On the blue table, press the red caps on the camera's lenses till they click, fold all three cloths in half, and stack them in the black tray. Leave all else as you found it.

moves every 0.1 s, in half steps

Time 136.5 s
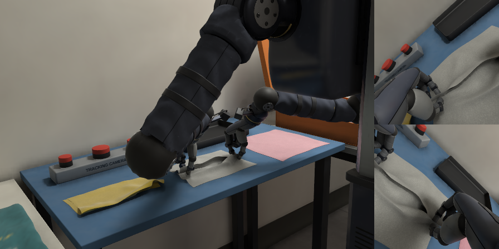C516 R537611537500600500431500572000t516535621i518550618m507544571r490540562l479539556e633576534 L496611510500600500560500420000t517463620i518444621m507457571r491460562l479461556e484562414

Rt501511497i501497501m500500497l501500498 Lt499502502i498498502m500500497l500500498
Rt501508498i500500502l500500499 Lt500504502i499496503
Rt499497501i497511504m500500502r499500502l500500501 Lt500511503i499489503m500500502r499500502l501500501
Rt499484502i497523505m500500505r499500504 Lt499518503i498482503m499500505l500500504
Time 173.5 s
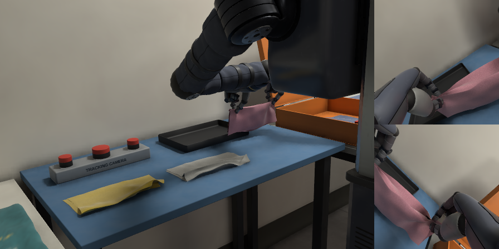C516 R580584611480594527431467564000t515538624i517554624m506545563r490543556l478541551e680544548 L541583583480594527560534428000t515462623i516445624m507455563r490457556l478458551e501544503

R511522483505500503500 L511522483505500503500
R520524473 L521526471503500502500
R523526467502502501500 L524526466
R526524464 L526524464
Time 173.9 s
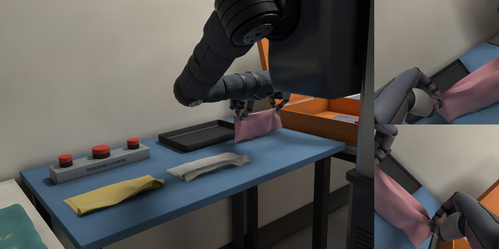C516 R585589605479593529432465564000t515538624i517554624m506545563r490543556l478541551e683545542 L546589577479593529560536428000t515462623i516445624m507455563r490457556l478458551e503548500

R525522461500500500500 L524522463e514532483
R525520461 L528520461e519542474
R528520461 L528518461e520540473
R528518461498500499500 L528518461498500499500e520532477
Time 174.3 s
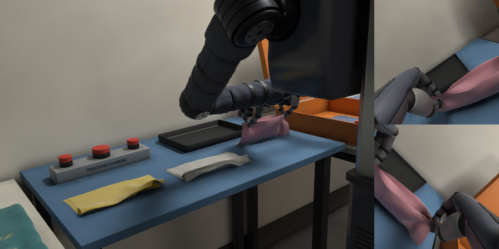C516 R591594597479593529431465564000t515538624i517554624m506545563r490543556l478541551e689544535 L552593568480594529560535428000t515462623i516445624m507455563r490457556l478458551e507556495

R528522461 L526522460e520534473
R524526463497500498500 L527526462497500498500e523538467
R526530464 L526530464497500498500e527540462
R524534466498500496500 L524534466497500498500e526536464
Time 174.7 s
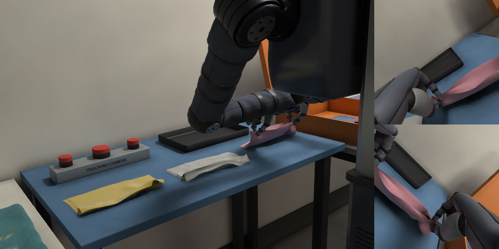C516 R597600588480594527431467564000t515538624i517554624m506545563r490543556l478541551e693544527 L558599560481595527560533427000t515462623i516445624m507455563r490457556l478458551e512564488

R522538466496500495500 L521536468497500498500e522530469
R518534471 L518536471497500498500e521528468
R515532476497500498500 L515532476497500498500e521526468
R515528481497500498500 L515526481
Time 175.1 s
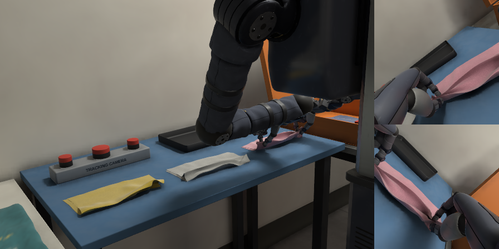C516 R601607582483595525430470565000t515538624i517554624m506545563r490543556l478541551e694545520 L562607554482595524561530427000t515462623i516445624m507455563r490457556l478458551e517570481

R510520485 L511520486
R505512492 L505512492
hold
L500500500498500499500
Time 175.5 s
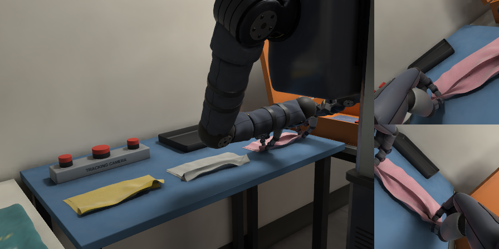C516 R602609581483595524430471565000t515538624i517554624m506545563r490543556l478541551e695545518 L563609553482595524561530427000t515462623i516445624m507455563r490457556l478458551e518572479

hold
hold
hold
Rt501511496i501492497m500500502r500499502l500500501 Lt501490497i501509497m500500502r500500501l501501501
Rt500501499i500501500m500497504r500498506l501497503 Lt500500499i500500499m499501507r500501504l501502505
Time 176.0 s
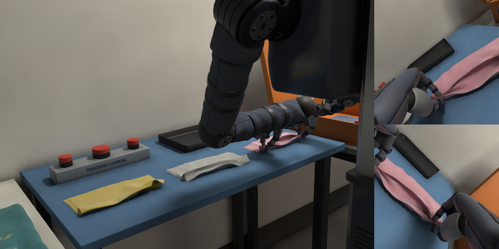C516 R602609581483595524430471565000t515538624i516554624m506545564r490542557l478541552e695545518 L563609553483596524561529426000t515462623i516445625m507455564r490458557l478459552e518572480

Rt500494500i499508501m500499509r500498505l501498505 Lt500507501i499493501m499501506r500502508
Rt500492501i499510502m500499506r500498507 Lt500508501i499491501m500501508r500501505
Ri499509501m500500504l500500503 Lt500508501i499492501
Ri499503501m500500502r500500504 Lt500504501i499496501m500501504r500500502l500500502
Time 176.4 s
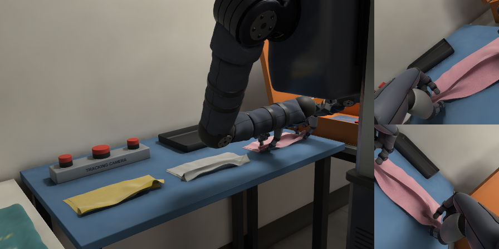C516 R602609581483595524430471565008t515530624i516564625m506543571r490540564l478539557e695545518 L563609553483596524561529426008t515470624i515437625m507456573r490459563l479460556e518572480

Rt500499500m500500502r500500502l500500502 Lt500501500i500499500m500500502
Rt500497500i500502500m500500502 Lt500503500i500497500
R501496498t500491500i500509500m500500502l501500502 L499498497t500509500i500491500r500500502l500500502
R502494497t500498500i500502499 L500494496t500503500i499497500
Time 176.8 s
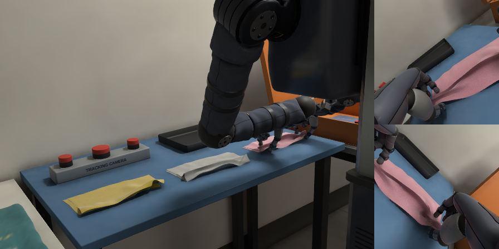C516 R602609581483595524430471565016t515525625i515569626m506543573r490540566l479539559e695545518 L563608553483596524561529426017t515475624i515431626m507456574r490459566l479460559e518572480

R504494493t500492500i500508500 L504492493t500508500i499492500
R505494492t500492500i500508500 L505492492t500508500i500493500l500501501
R503494495
L501498498
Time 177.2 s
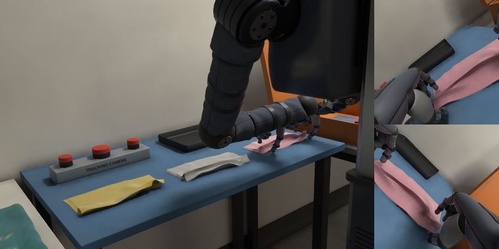C516 R603607580483595524430471565027t515518625i515577626m506543574r490540566l479539559e696544517 L564607551483596524561529426028t515483624i515424626m507456574r490459566l478461560e518572479

hold
hold
L500500500
R502492497498500499500 L502492497
R507478490495500497500 L507478490497500498500
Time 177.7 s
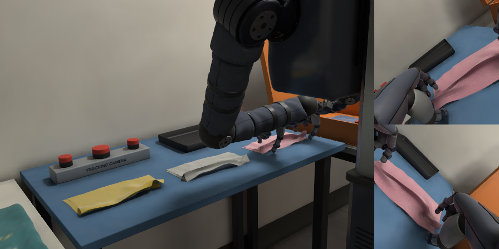C516 R603607579483596524430471566028t515517625i515577626m506543574r490540566l479539559e696543517 L564607551483596524561529426029t515484624i515423626m507456574r490459566l478461560e518572479

R508470488492498495500t500509500i500492500e517454532 L508470488492502495500t501491500i500509500
R502472497488498492500t500513500i500487500e512448555 L503474495488504490500t500495499i500505499
R491482511483496489500t500505499i500496499e497452579 L493482507483508489500t502481496i502518496m500500498r500500498l501500498
R480490527478494486500t501519495i502482495m500500499r500500498l500500499e480458597 L480490520480514487500t500496500i500506500m499500500r500501500l501500500
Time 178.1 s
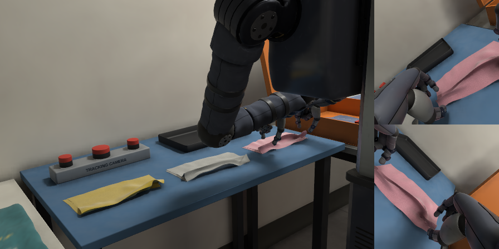C516 R603601578488598515428481566014t515526624i515568626m506543574r490540566l479539559e698533528 L565601550490598515560518422016t515475623i516432624m507456574r490459566l479461560e517571480

R477494540476494482500t500502500i500497500m500501501r500501500l500500501e467476591 L474494529476516482500i500502501
R477494542474492481500t501515496i502483495m500500499r500500499l500500499e461500572 L470494531474518481500t499502502i499498502m500500501
R477494540474492481500t500494502i499505502m500500501r500500501l500500501e456518557 L473494530474518481500t499498500
R476492537475492484500t501506498i501494498m500500499r500500499l500500499 L473494530475518484500t501486496i502515495m500500499r500499499l500500499
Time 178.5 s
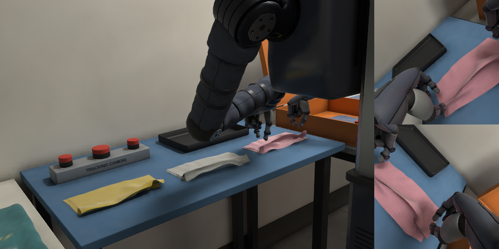C516 R599601587503600496423505564000t516537622i517555622m506543573r490540565l479539559e690532545 L560600556504600496550495414012t515473624i515435626m506457574r490460566l479461560e510567483

R476494534476492485500t499492503i498509503m500500501r500500501l500500501 L475496527478516483500t500498500i500501500m500500501r500499500l500500499
R477502528482494488500 L481502521483512486500
R484508518488496492500t499494502 L487508516489510491500m500500501
R492514509493498496500 L493516507494506494500l500500501
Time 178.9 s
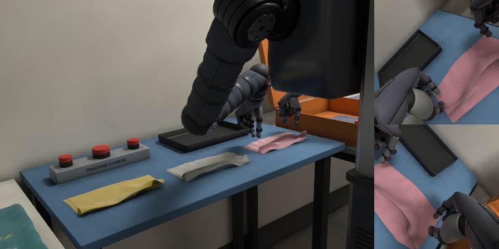C516 R595601592513597482421521558008t515530625i515563625m506543574r490540566l478539560e680540552 L556600560513597482539478411008t515470624i516437626m506456575r491459566l479461559e508564486

R498522503i500501500 L497524501
R497530501 L500530500
R499532502500500500500 L500532500500500500500
R499530502 L498530499
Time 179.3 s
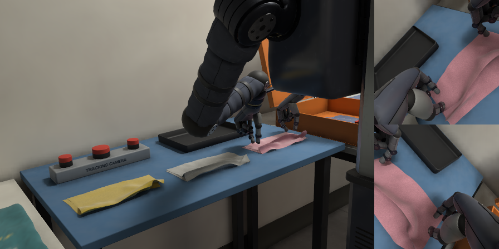C516 R595607593514597480421523557009t515530625i515564625m506543574r490540566l478539560e677543552 L555607560514597480538476411009t515470624i516436626m506456575r490459566l479461560e508565484

R500524500 L498522499
R501512498 L500512500
hold
Li499498500
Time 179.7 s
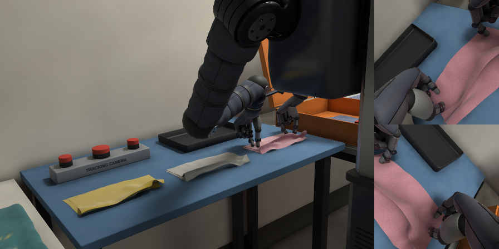C516 R594610593513597481421522558009t515530625i515563625m506543574r490540566l478539560e676544551 L555609561514597481538477410008t515470624i516437625m506456575r490459566l479461560e509566484

hold
Li499497500
R497504508i499502501 L493504507e495494508
R490504520 L484504518
R482504531i499504501 L474502529i499495501
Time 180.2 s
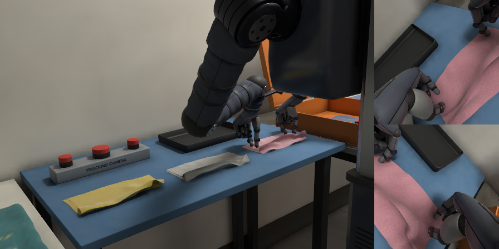C516 R593610595513597481421522558007t515530625i515561625m506543574r490540566l478539560e675545552 L554609562514597481538477410008t515470624i516439624m506456575r490459566l479461560e508565485

R478502534 L472502532
R479502532i499507502 L476502530i499494502
R484502528i498508502 L479500525
R491500518i498509502 L487500516i498493502
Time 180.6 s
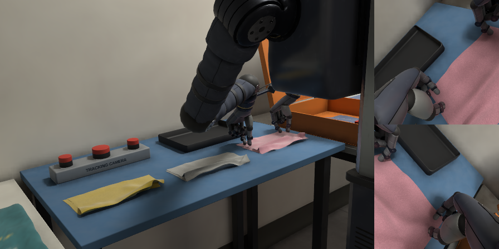C516 R589610601513597480421523557007t515530625i516560625m506543574r490540566l478539560e669548555 L549609568514597481538477411009t515470624i515437625m506456575r490459566l479461560e507563488

Ri498509501
Ri498509501 L498502503
Ri498509501 Li499493501
hold
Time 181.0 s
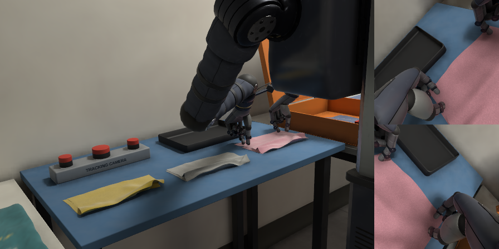C516 R589610602514597481421522557008t515530625i515563625m506543574r490540566l478539560e668548555 L548609569514597481538477411009t515470624i515437625m506457575r490459566l479461560e507562488

R499496502i498509501 L499496502
R499478502 L499478502i499493501
R502464497t500494500i499513500 L504464498499498502500t500506500i499489500
R512462482501502498500t500491500i500506499 L513462484499492502500t500509500i500493499
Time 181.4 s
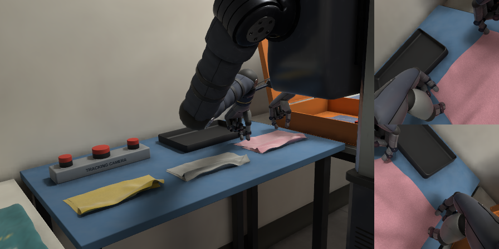C516 R589605601514597481421523558017t515527625i514575626m506543574r490540566l478539560e669547556 L548604569514597480540477411016t515473624i514427626m506457575r490459566l479461560e507562489

R522472462501508498500i501501499 L527472470500484504500i500497499
R537490443503512499500 L541490455498476506500e517504504
R540504435503512499500 L547502449496472507500e513498509
R533508445503510499500 L540508457497474505500i500501500e511494512
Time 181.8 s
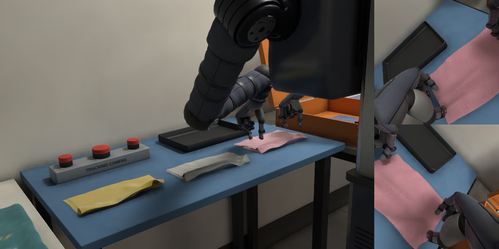C516 R597603589513598482427522564023t515521625i515574625m506543574r490540566l478539560e680540551 L557602559513597482556477420023t515479624i515426625m506457574r490459566l479461560e509562489

R521512461501508498500i500499500 L527514470498482503500e508494510
R511520479 L514520483498490503500e503496507
R507526490500502500500 L505524492e500498504
R502528497 L502526497e496496502
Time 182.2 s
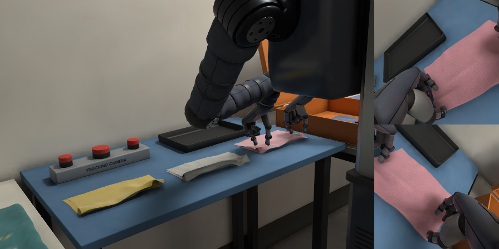C516 R599607585513598482429521567023t515521625i515574625m506543574r490540566l478539560e684539548 L560607556513598482562478425023t515479624i515426625m506457574r490459566l479461560e510562491

R500522500 L501522498e496496502
R500512500 L500512500e497498501
hold
hold
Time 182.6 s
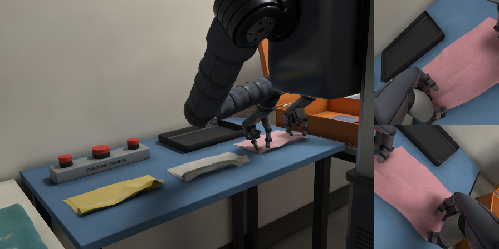C516 R599609585512598483429521567022t515521625i515573625m506543574r490540566l478539560e683540547 L560609556513598482562478425023t515479624i515427625m506457574r490459566l479461560e510561491

R509504487 L508504488e495496504
R517504473i500501501 L515504476i501500500e490490508
R524506466 L522504469e489488510
R524506466 L522504466i501502500e492490509
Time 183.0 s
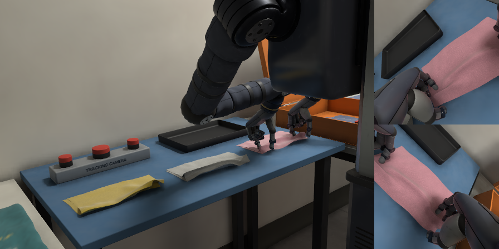C516 R602609581512598483429520567025t515521625i514577626m506543574r490540566l478539560e687537546 L564609551512598483562479424024t515479624i515425625m506457574r490459566l479461560e508559493

R524508466i501496500 L522504469498500499500e499498502
R525508469498500499500 L520504473500500500500i500503500e505504496
R521510475505500503500i501494500 L516506479506500506500e509508494
R513512484512500508500i501494499 L509508487512500510500e512516489
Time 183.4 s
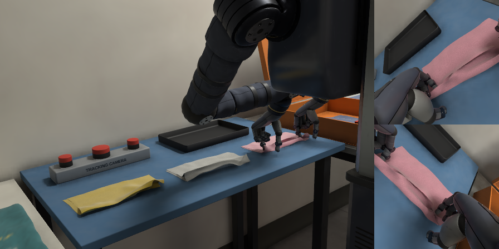C516 R606609576509599487428515568024t515521625i515575626m506543574r490540566l478539560e691531544 L567609547509599487563484424023t515479624i515426625m506457574r490459566l479461560e508559493

R510512488515500510500i501494499 L508508488516500513500e511518486
R509512489517500511500 L507508490518500512500i500503500e514520483
R505510492515500510500 L505508492515500510500e512520482
R504508493510500507500 L502506494509500508500e511516486
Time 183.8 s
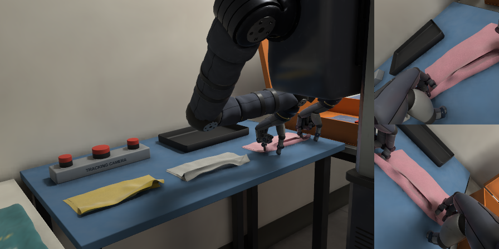C516 R607610575500600500427500569022t515521625i515573625m506543574r490540566l478539560e695529539 L567610546501600499564499423023t515479624i515426626m506457574r490459566l479461560e511563490

Ri500496500 L502506497
R502506497
hold
Li500503500
Rt501500500i500497500
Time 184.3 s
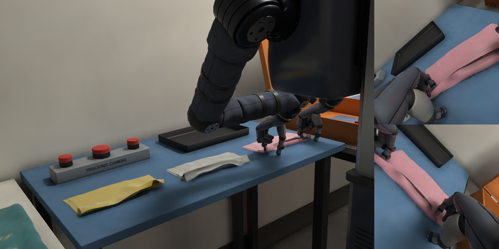C516 R606610575499600501427499569022t514520625i515572625m506543574r490540566l478539560e695529538 L567610546499600501564501423023t515479624i515427626m506457574r490459566l479461560e512564489

R502504501493502496500i500498500
R500504504487502491500
R497502508481500485500 Li500503499
R497500508476500482500
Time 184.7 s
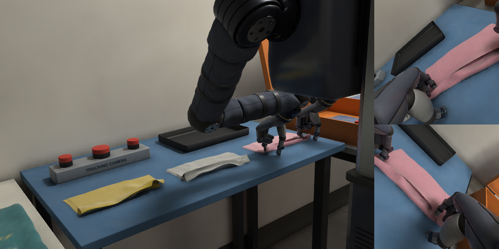C516 R606610575505600493428508569021t515520625i515571625m506543574r490540566l478539560e693530541 L567610546499600501564501423023t515479624i515427626m506457574r490459566l479461560e512564489

R495500508474500481500i500500499
R493500510476500482500i500501500
R491500513482500488500i500503500
R485500519490500493500i499504501
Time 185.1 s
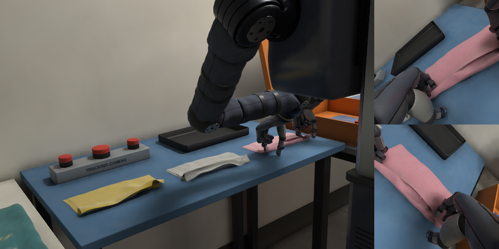C516 R605609577516596477430527566020t515521625i516568624m506543574r490540566l478539560e687535546 L567610546499600501564501423023t515479624i515427625m506457574r490459566l479461560e512564489

R478500524495500497500i499506501
R474500529i499507501
R476502530i499508501 Li500502500
R479502525
